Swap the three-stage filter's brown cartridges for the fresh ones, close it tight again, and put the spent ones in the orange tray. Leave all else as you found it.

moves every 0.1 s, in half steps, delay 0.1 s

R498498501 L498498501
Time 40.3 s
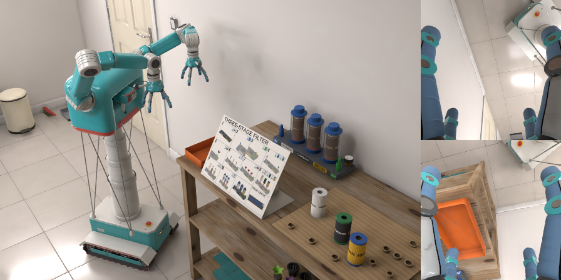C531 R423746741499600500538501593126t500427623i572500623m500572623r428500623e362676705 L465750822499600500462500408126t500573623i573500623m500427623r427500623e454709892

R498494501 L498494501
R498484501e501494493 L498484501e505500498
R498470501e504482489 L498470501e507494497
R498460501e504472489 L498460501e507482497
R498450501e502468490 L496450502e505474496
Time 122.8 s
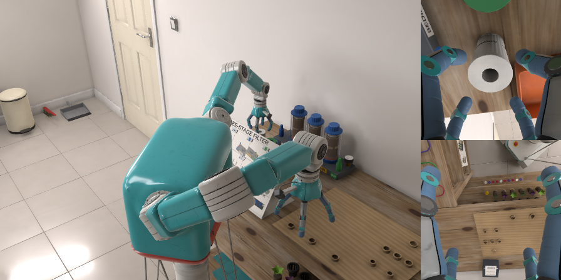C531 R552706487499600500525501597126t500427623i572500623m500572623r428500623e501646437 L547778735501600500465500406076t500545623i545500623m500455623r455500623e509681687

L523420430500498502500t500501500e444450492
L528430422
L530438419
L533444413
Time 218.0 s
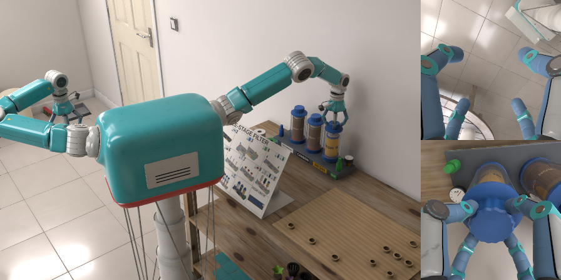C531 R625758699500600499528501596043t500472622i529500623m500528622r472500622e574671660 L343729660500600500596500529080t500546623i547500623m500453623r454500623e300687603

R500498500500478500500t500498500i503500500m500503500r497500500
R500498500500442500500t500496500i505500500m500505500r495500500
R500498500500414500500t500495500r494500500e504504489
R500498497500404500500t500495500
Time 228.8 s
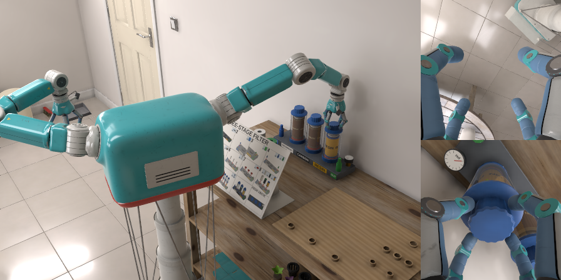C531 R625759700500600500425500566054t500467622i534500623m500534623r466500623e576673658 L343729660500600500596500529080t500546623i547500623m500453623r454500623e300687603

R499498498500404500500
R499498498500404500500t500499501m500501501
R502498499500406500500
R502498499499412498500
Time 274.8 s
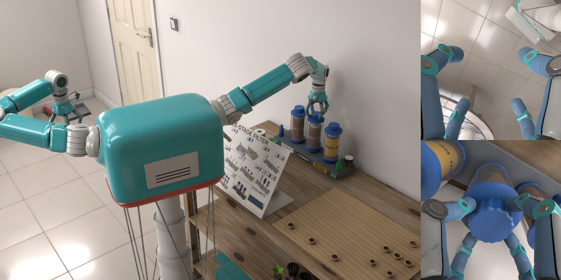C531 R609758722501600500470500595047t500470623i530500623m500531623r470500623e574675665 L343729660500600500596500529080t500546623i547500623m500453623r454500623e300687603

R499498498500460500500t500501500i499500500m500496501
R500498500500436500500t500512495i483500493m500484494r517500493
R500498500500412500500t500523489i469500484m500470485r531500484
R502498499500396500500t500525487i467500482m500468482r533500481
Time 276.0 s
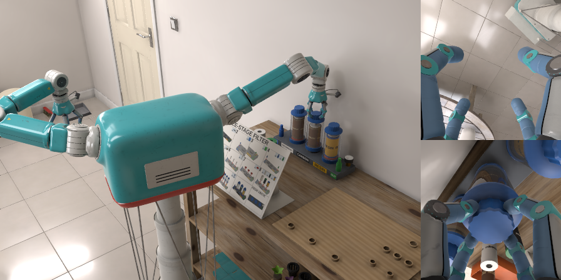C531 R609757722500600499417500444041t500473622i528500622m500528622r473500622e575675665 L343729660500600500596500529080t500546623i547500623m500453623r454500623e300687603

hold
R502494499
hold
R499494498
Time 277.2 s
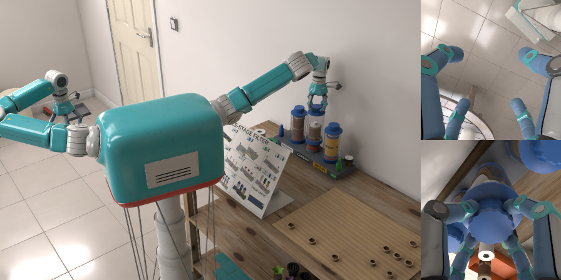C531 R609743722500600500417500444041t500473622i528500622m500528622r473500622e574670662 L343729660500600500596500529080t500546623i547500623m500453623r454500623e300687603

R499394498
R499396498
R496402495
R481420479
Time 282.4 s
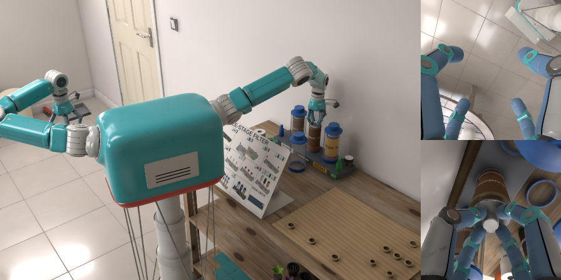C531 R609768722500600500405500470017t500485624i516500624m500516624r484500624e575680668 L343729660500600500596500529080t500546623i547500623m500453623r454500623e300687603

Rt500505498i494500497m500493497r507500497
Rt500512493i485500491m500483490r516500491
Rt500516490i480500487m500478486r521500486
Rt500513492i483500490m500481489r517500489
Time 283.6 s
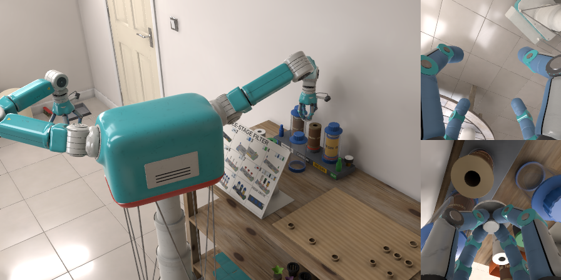C531 R593758720500600500405500470011t500488622i512500622m500513622r487500622e574670659 L343729660500600500596500529080t500546623i547500623m500453623r454500623e300687603

R405516487t500521486i472500480m500470477r529500479
R406528489i472500479r529500478
R410536488
R412542487
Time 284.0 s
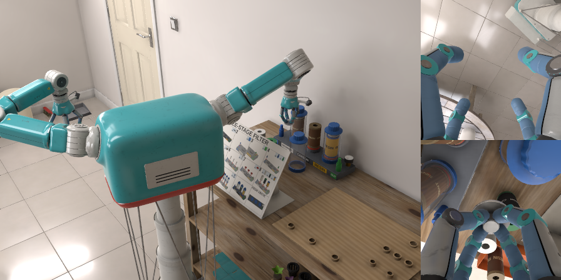C531 R573764717500600500405500470011t500488622i512500622m500513622r487500622e573668658 L343729660500600500596500529080t500546623i547500623m500453623r454500623e300687603

R419544489
R436540491
R455532494
R478518497
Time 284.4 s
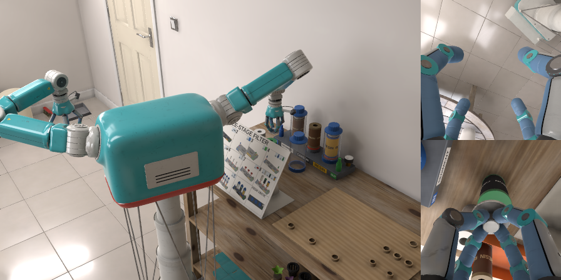C531 R558773715500600500405500470011t500488622i512500622m500513622r487500622e574671663 L343729660500600500596500529080t500546623i547500623m500453623r454500623e300687603

hold
hold
hold
hold
R498516501
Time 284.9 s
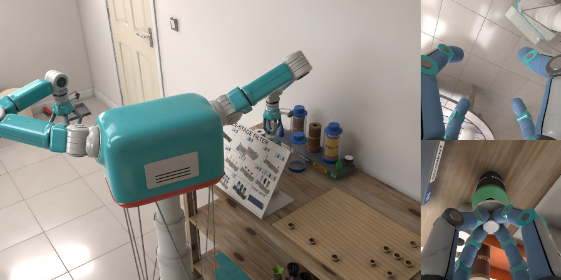C531 R557774715500600500405500470011t500488622i512500622m500513622r487500622e574672663 L343729660500600500596500529080t500546623i547500623m500453623r454500623e300687603

R497534502
R498536501
R500530500
R499522498
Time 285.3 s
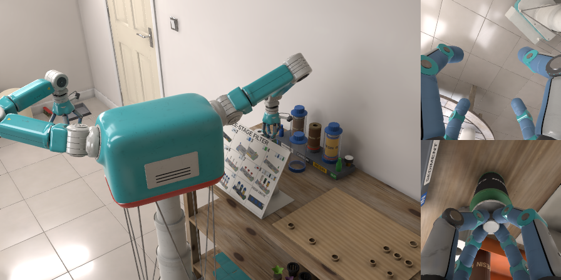C531 R557781716500600500405500470011t500488622i512500622m500513622r487500622e574676667 L343729660500600500596500529080t500546623i547500623m500453623r454500623e300687603

R499516498
R502510499
R502502499m500469476
hold
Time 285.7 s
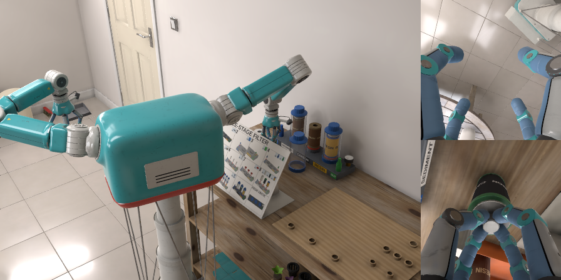C531 R557784715500600500405500470011t500488622i512500622m500513622r487500622e574678668 L343729660500600500596500529080t500546623i547500623m500453623r454500623e300687603

hold
Rt500511494i484500491m500483490r516500491
Rt500500501i499500500m500499500r501500500
Rt500498500i501500500m500501500r499500500
Rt500497500i502500500m500502500r498500500
Rt500497499i503500499m500503499r497500499
R502498499t500494500i506500500m500506500r494500500
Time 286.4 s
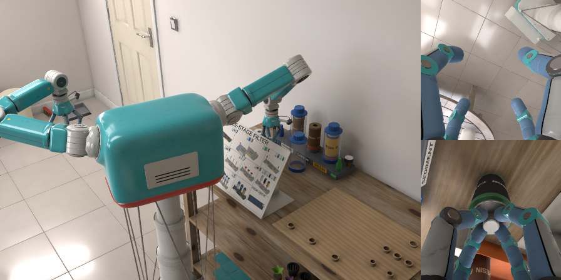C531 R557784715500600500405500470017t500485622i515500622m500515622r485500622e574678668 L343729660500600500596500529080t500546623i547500623m500453623r454500623e300687603

R502480499t500492500i507500500m500507500r493500500
R504458499t500492501i505500501m500506501r494500501
R523444500500502500500t500488501i511500501m500511501r489500501
R546442505500504500500t500483501i518500501m500518501r482500501
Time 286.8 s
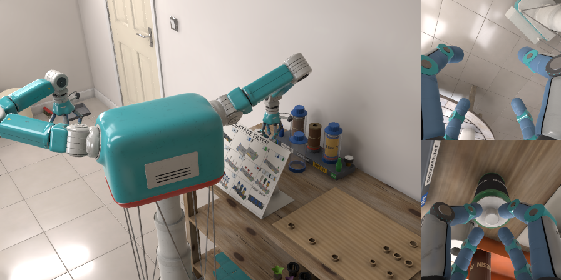C531 R559777716500600500404500470035t500475623i523500623m500523623r477500623e574673665 L343729660500600500596500529080t500546623i547500623m500453623r454500623e300687603

R569448508500504500500t500483500i519500500m500518500r482500500
R584456509500504500500m500513500e502488476
R592464508500504500500i507500500
R593468510500506500500r497500500
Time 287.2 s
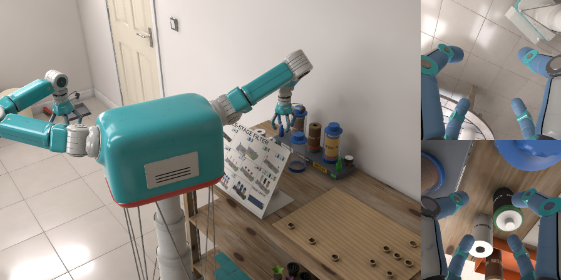C531 R576767718500600500404500473068t500459623i540500623m500540623r460500623e574670660 L343729660500600500596500529080t500546623i547500623m500453623r454500623e300687603

R594474508
R596480510500504500500
R594484511500504500500
R591486511502504499500
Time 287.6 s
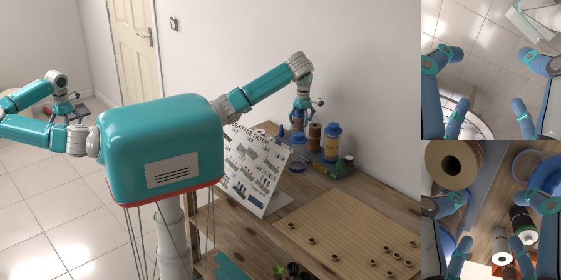C531 R597763720500600500403499477070t500458623i541500623m500541623r459500623e574672662 L343729660500600500596499529080t500546623i547500623m500453623r454500623e300687603

R576490507502504499500
R554494504499504498500
R528496504
R510498500
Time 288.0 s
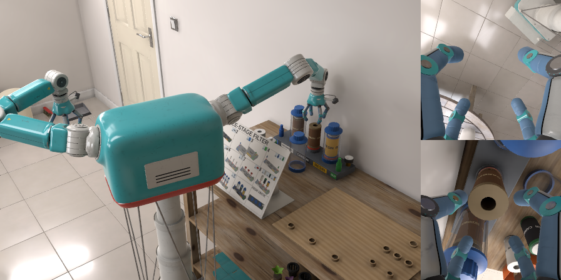C531 R609762722500600500402500479070t500458623i541500623m500541623r459500623e575677666 L343729660500600500596500529080t500546623i547500623m500453623r454500623e300687603

hold
hold
R500522500502512499500
R500546500503522500500
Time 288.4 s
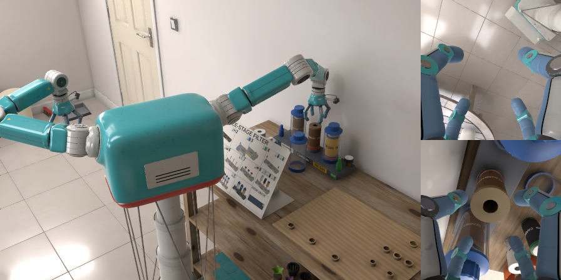C531 R609764722501600500401501483070t500458623i541500623m500541623r459500623e575677666 L343729660500600500596500529080t500546623i547500623m500453623r454500623e300687603

R500552500501516502500
R502544499t500504500i496500500m500496500r504500500
R499532498t500511500i490500500m500489500r511500500
R500518500t500509498i486500497m500486497r514500497
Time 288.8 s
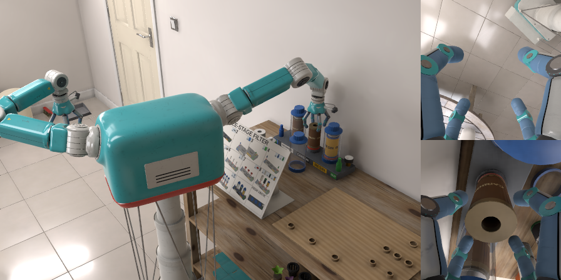C531 R609774722500600500401500490062t500462623i538500623m500538623r462500623e575682670 L343729660500600500596500529080t500546623i547500623m500453623r454500623e300687603

R500508500t500502500i497500500m500497500r502500500
Rt500504499i494500499m500494499r506500499
Rt500519494i475500491m500475491r526500491
Rt500531486i459500477m500459477r542500477
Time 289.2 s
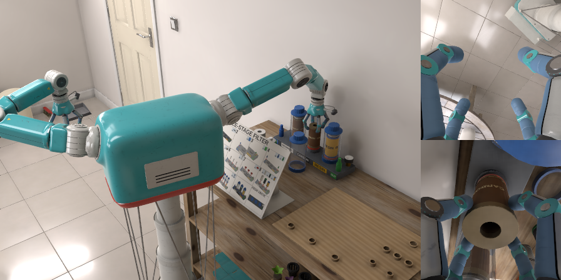C531 R609775722500600501401500490053t500467622i533500623m500533623r467500623e575683670 L343729660500600500596500529080t500546623i547500623m500453623r454500623e300687603

Rt500534482i455500470m500454470r546500470
Rt500532484i457500473m500457473r544500473
R502494499t500529486i460500477m500460476r541500476
R502480499t500528487i461500478m500461478r539500478
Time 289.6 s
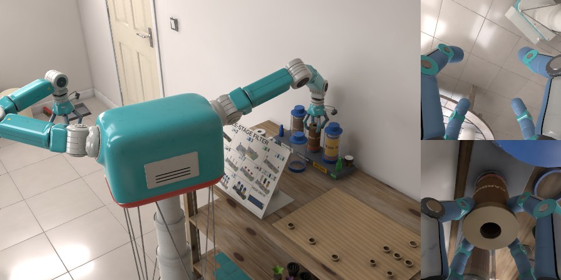C531 R609775722500600500401500490050t500468622i532500622m500532622r468500622e575683670 L343729660500600500596500529080t500546623i547500623m500453623r454500623e300687603

R502460499i462500479m500462479r539500479
R499432498t500527488i463500480m500462480r538500479
R496410498500498500500m500463480r538500480
R477406500500488500500i463500481r537500480
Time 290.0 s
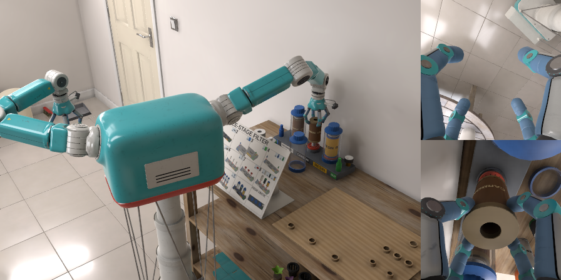C531 R609762722500600501401500489051t500468622i532500622m500532622r468500622e575676666 L343729660500600500596500529080t500546623i547500623m500453623r454500623e300687603

R452416504500476500500t500526488
R428434507500470500500e498470464
R410450511500470500500
R401462512498470501500
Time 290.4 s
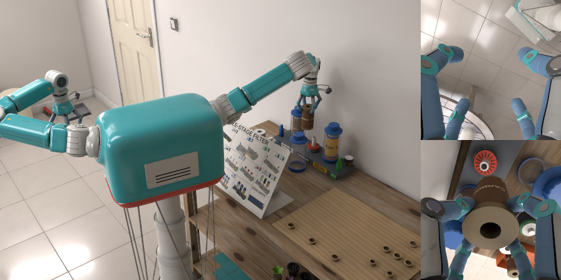C531 R594748724500600501405501469051t500468622i532500622m500532622r468500622e574669658 L343729660500600500596500529080t500546623i547500623m500453623r454500623e300687603

R398470512498470501500
R396476512500470500500
R393480511500470500500
R394482513500470500500
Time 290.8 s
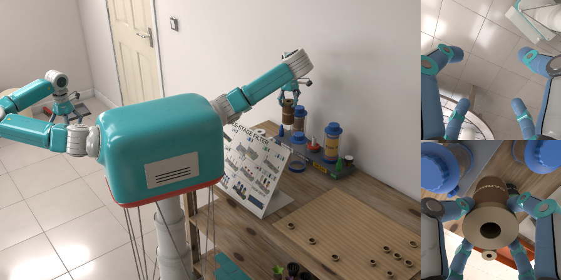C531 R572743726501600500414501448051t500468622i532500622m500532622r468500622e573667657 L343729660500600500596500529080t500546623i547500623m500453623r454500623e300687603

R394486513498468501500
R394488513500470503500
R393490511501470502500
R393490511500470500500
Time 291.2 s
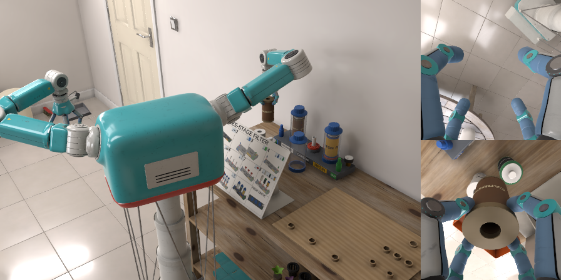C531 R548740729500600500429501430051t500468622i532500622m500532622r468500622e573670663 L343729660500600500596500529080t500546623i547500623m500453623r454500623e300687603

R393492511500470500500
R394494513498470501500
R394496513498470501500
R394498513500470500500e475548577
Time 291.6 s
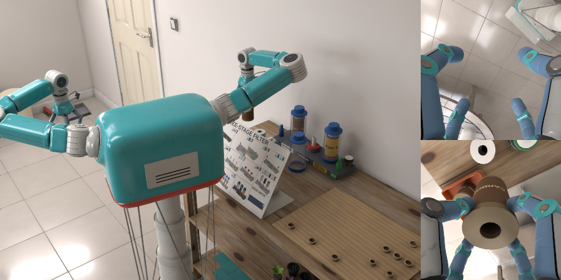C531 R525740732501600500447500415051t500468622i532500622m500532622r468500622e571680677 L343729660500600500596500529080t500546623i547500623m500453623r454500623e300687603

R393504511501470502500
R400522511501470502500
R409546509500470500500
R428566507500470500500
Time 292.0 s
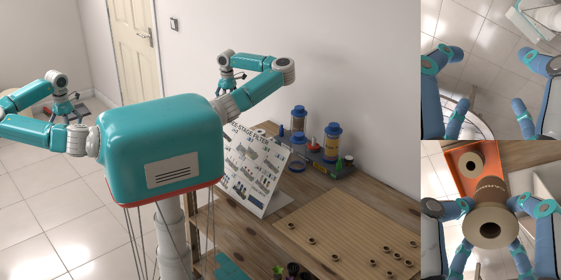C531 R503745735501600500467500405051t500468622i532500622m500532622r468500622e563691693 L343729660500600500596500529080t500546623i547500623m500453623r454500623e300687603

R445582507500470500500
R465594504500470500500
R477598500500470500500
R489582498501470502500
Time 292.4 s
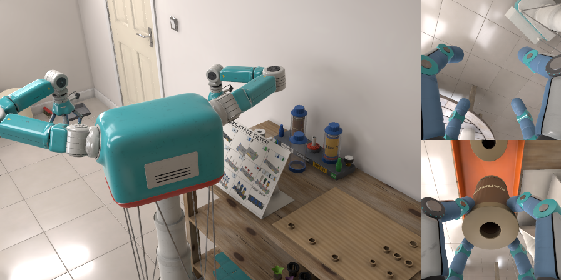C531 R494766736501600500490500401051t500468622i532500622m500532622r468500622e556703701 L343729660500600500596500529080t500546623i547500623m500453623r454500623e300687603

R496558498501472502500
R500528497500482500500
R502506499
hold
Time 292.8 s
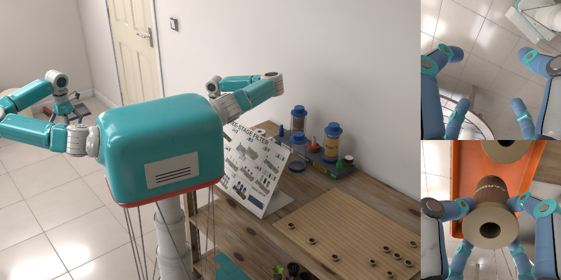C531 R493774736500600500504500400051t500468622i532500622m500532622r468500622e556707701 L343729660500600500596500529080t500546623i547500623m500453623r454500623e300687603

hold
R500514497
R500532497
R500548497
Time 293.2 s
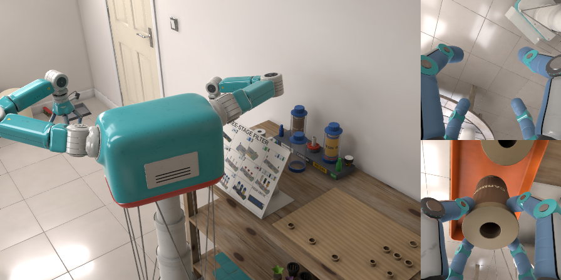C531 R493778736500600500504500400051t500468622i532500622m500532622r468500622e555709701 L343729660500600500596500529080t500546623i547500623m500453623r454500623e300687603

R502554499
R502546499
R500534497t500520493i471500488m499471488r530500487
R500518497t500507498i489500497m500489497r511500497
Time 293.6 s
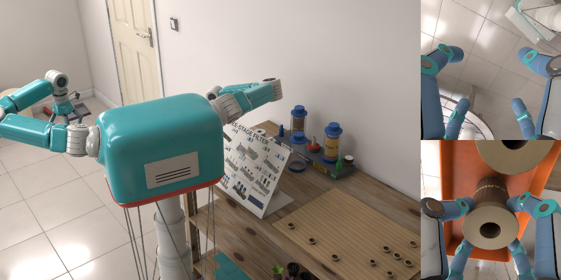C531 R493789736500600500504500400051t500468622i532500622m500532622r468500622e554715702 L343729660500600500596500529080t500546623i547500623m500453623r454500623e300687603

Rt500499500i501500500m500501500r499500500
R499504498500498500500t500498500i502500500m500502500r498500500
Rt500497500i502500500m500503500r497500500
Rt500496500i503500500m500503500r496500500
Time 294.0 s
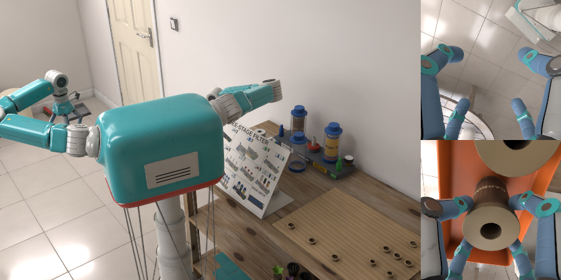C531 R493790736500600500504500400057t500465622i535500623m500535623r465500623e554715702 L343729660500600500596500529080t500546623i547500623m500453623r454500623e300687603

Rt500495500i506500500m500506500r494500500
hold
hold
R502486499t500498501r497500501
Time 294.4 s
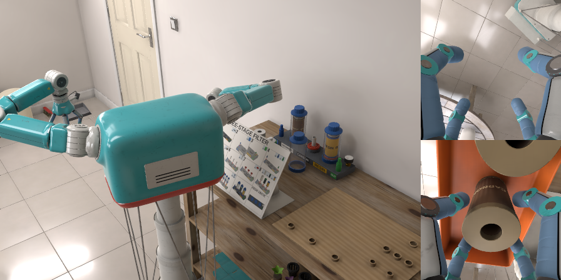C531 R493790736500600500504500400066t500460622i540500623m500540623r460500623e554715702 L343729660500600500596500529080t500546623i547500623m500453623r454500623e300687603

R502472499t500498501m500502501
R502452499r499500500
R506442501m500501500
R524444515
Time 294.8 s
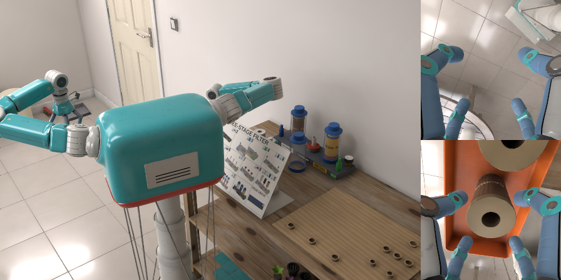C531 R494781736500600500504500400070t500459623i541500623m500542623r459500623e555711701 L343729660500600500596500529080t500546623i547500623m500453623r454500623e300687603

R547454532
R570468545
R580478552
R586486550
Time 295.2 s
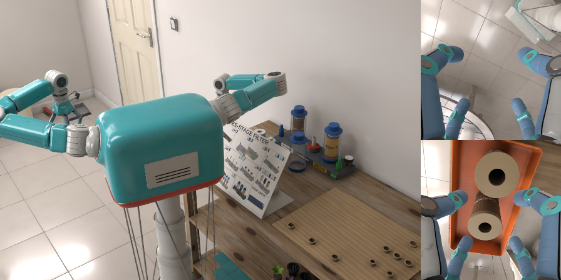C531 R507774745500600500504500400070t500459623i541500623m500542623r459500623e560705698 L343729660500600500596500529080t500546623i547500623m500453623r454500623e300687603

R590490545
R594490534
R597492519
R598494493
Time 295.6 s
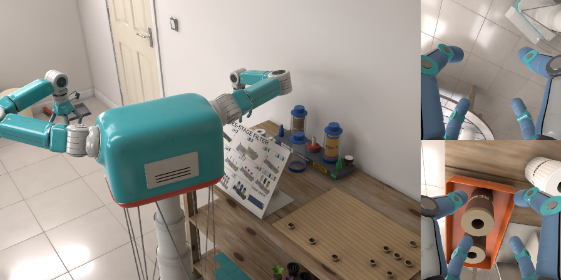C531 R527772753500600500504500400070t500459623i541500623m500542623r459500623e564701693 L343729660500600500596500529080t500546623i547500623m500453623r454500623e300687603

R593496470
R580494444
R567494423
R555498413
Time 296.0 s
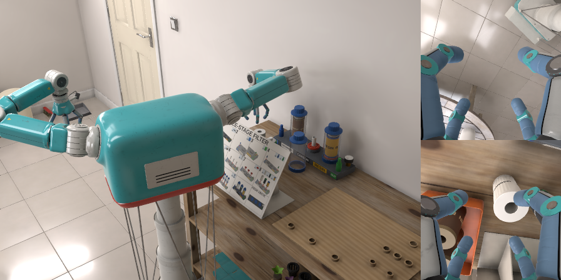C531 R545772742500600500504500400070t500459623i541500623m500542623r459500623e572691680 L343729660500600500596500529080t500546623i547500623m500453623r454500623e300687603

R545504410
R539512410
R535518411
R527518427
